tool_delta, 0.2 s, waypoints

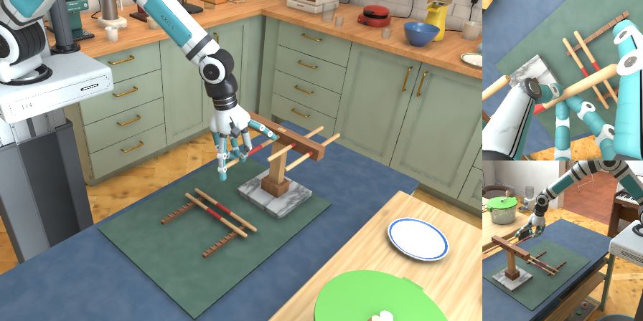R 21 614 898, 25 97 -8, -70 24 67, 8, tips 0 -12 146, 89 -29 145, 8 10 146, -7 10 146, -108 -35 132. Base. Camera 857, 3 57 82, 100 -5 0

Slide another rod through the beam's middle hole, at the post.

R472499503500501499492t500515490i500500500m496487493r503488494l500500500 B500500500
